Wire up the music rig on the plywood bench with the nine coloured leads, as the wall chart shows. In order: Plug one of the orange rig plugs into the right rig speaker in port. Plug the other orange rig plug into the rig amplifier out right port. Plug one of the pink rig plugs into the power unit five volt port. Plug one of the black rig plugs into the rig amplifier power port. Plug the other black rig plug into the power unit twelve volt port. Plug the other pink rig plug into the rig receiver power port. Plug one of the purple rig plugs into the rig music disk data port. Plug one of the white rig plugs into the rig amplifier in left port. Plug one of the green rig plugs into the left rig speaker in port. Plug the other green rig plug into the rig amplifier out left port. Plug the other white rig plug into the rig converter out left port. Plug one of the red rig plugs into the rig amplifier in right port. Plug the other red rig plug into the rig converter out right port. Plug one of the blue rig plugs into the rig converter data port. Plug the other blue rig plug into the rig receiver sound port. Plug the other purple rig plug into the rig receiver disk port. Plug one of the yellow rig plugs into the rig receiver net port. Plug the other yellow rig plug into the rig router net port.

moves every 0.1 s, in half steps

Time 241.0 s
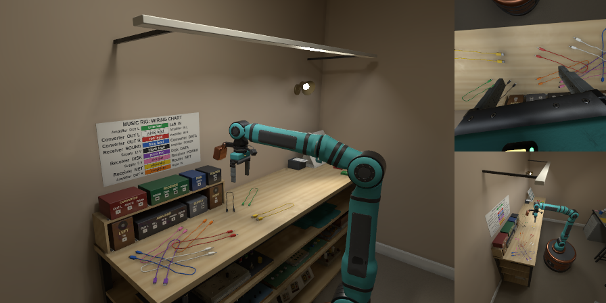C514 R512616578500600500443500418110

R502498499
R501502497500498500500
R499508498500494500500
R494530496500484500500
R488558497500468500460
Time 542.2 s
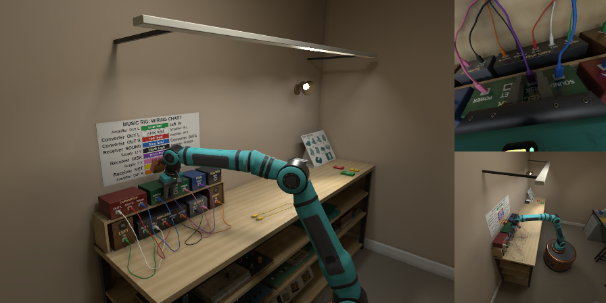C514 R423642587479596520430499429027

hold
R503496501
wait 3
R504492498
R507486497
R516468491500498500500
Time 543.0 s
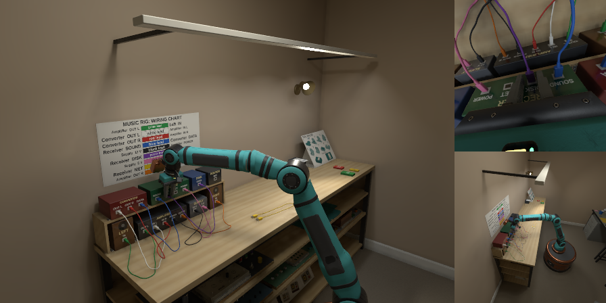C514 R423641587479596520430499429027

R525452487500496500504
R545446489500490500500
R566452498500482500500
R596472515500470500500
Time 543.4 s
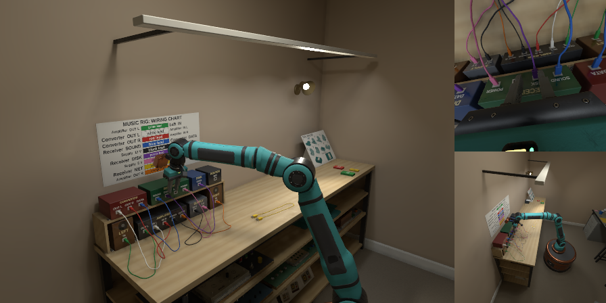C514 R429634585478596519434499425031

R617496530500460500500
R633516541500452500500
R643528545499446498500
R647536548499444498500
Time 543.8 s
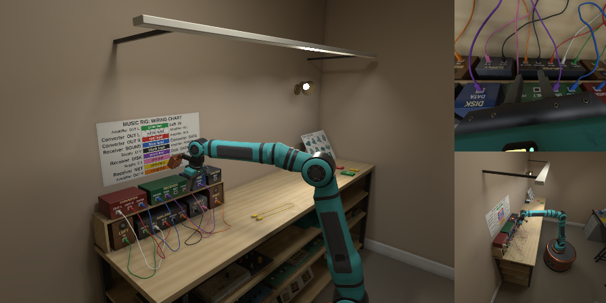C514 R452636591474596512459500409031

R650540549499444498500
R650544549499444498500
R649548547499444498500
R649550547499444498500
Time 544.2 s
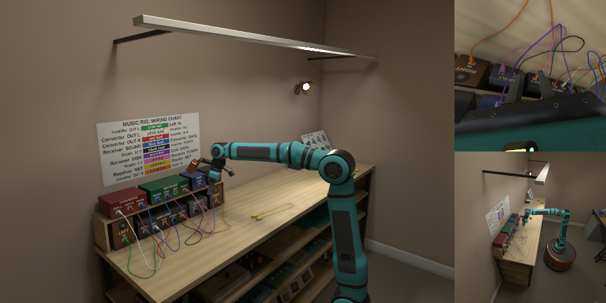C514 R476644599472596502490500401031

R651552546499444498500
R651554546501444497500
R651558546501442497500
R649562547501442497500
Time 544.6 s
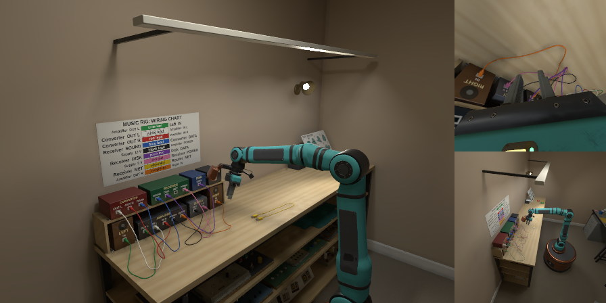C514 R501653607473596494522500403031

R649568547501444497500
R646574546501446497500
R639578545501448497500
R616580537501456497500
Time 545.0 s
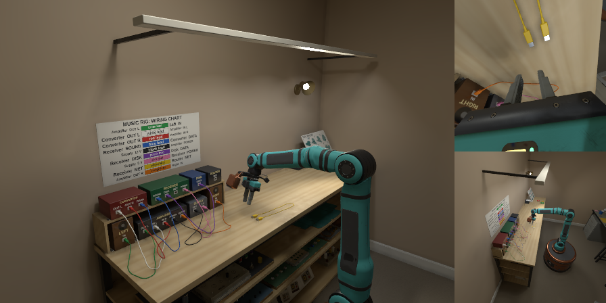C514 R522664613476596487548500412031

R591576528501466497500
R557564517501480497500
R530548509501488497500
R512530502
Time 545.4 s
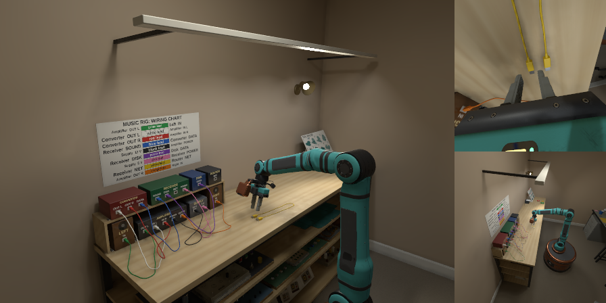C514 R534676617479596484562500421031

R504516498
hold
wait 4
R499498498
R498498496
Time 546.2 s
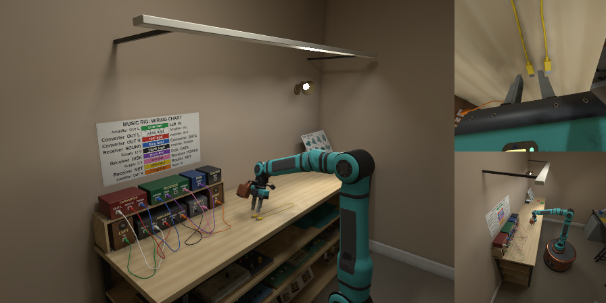C514 R534678617480597484562500421031

hold
hold
R501498497
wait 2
R501502497
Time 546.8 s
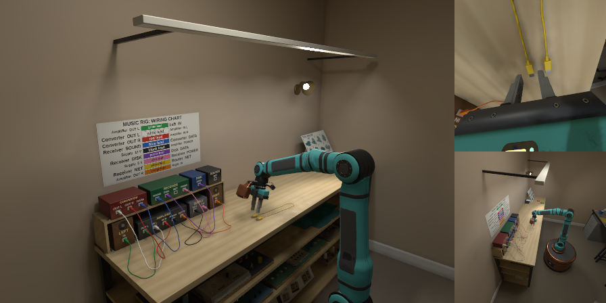C514 R534678617480597484562500421031

R501508497
R500520496
R500530496
R500534496
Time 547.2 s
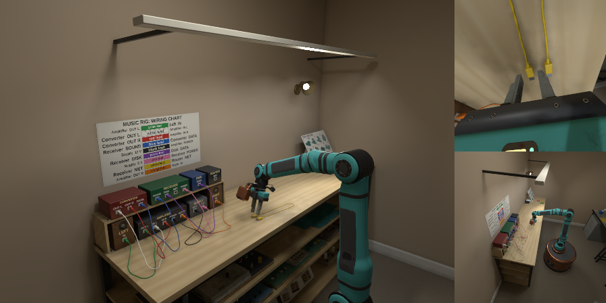C514 R534681617480597484562500421031

R501532497
R499522498
R500512500500502500500
hold
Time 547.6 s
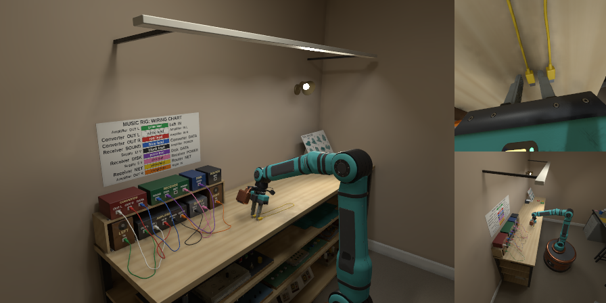C514 R534685617480597484562500421031

hold
hold
R501498497500500500469
hold
hold
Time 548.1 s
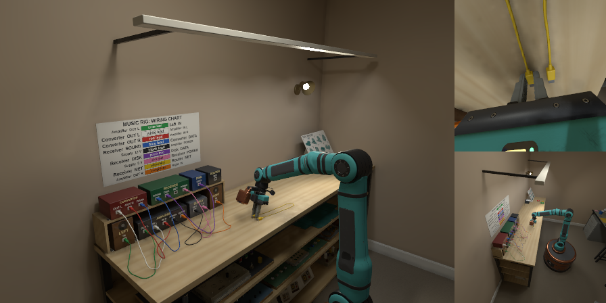C514 R534686617480597484561500421014

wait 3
R501492497
R499484498
R498460496
R494434496500502500500
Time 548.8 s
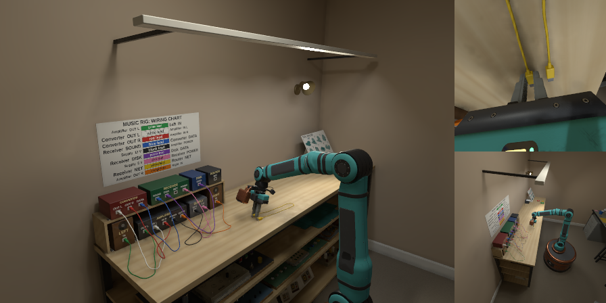C514 R534684616480597484561500421014

R476404491500510500500
R453384483500520500500
R419378474500534500500
R394384467501546502500
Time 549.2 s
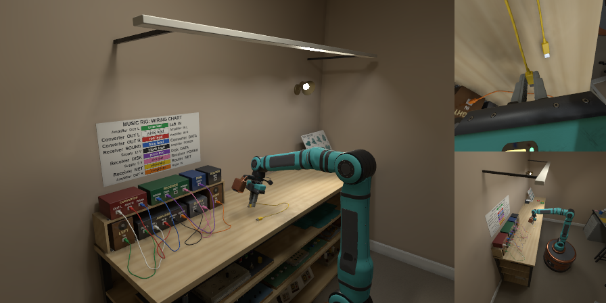C514 R527667615478597486553500415014

R374396461499554503500
R367406459499558503500
R362416457499558503500
R362426457501560502500
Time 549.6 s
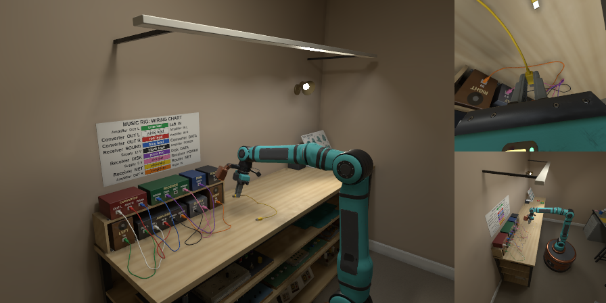C514 R506651609475597493524499403014

R362434457502560504500
R362440457502560504500
R362446457502560504500
R362450457501560502500
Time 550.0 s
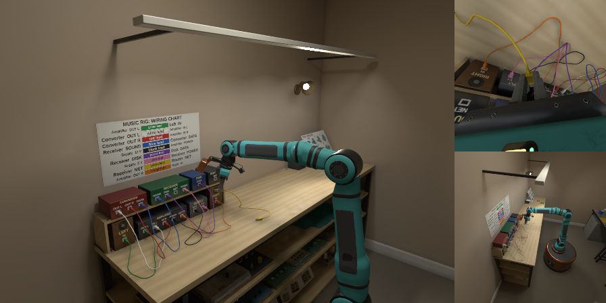C514 R483641602474596503490500401014

R362456457501560502500
R364462456501558502500
R364472458502558504500
R365484460502558504500
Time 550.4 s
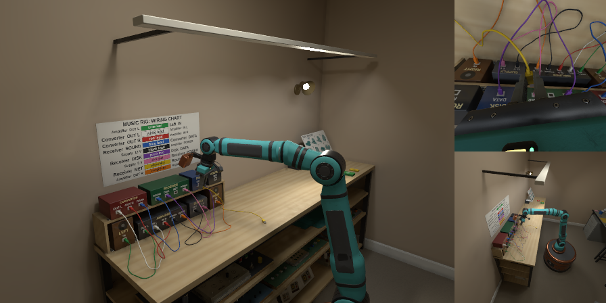C514 R460634596476596512457500410014

R373500468501554502500
R388514477501546502500
R415528489501534502500
R442536497501520502500
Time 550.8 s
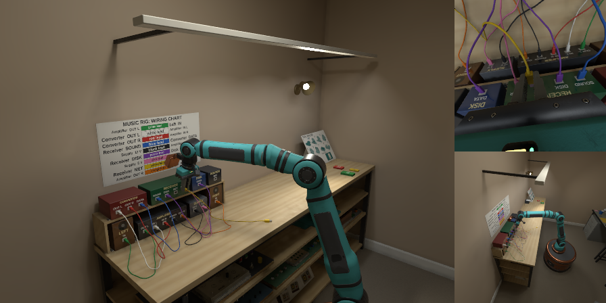C514 R441636592480596518434500425014

R467534503501510502500
R483530507
R492518508
R498508505
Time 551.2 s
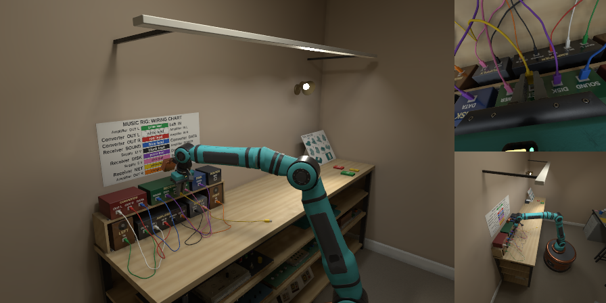C514 R436641593480596520430500428014

hold
R501498502
hold
R501498502
hold
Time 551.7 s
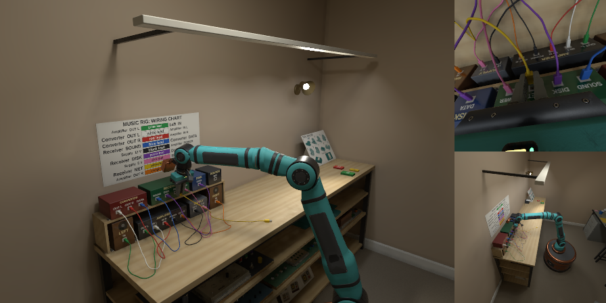C514 R435642593480596520431500428014

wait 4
R504496500
R505496502
hold
hold
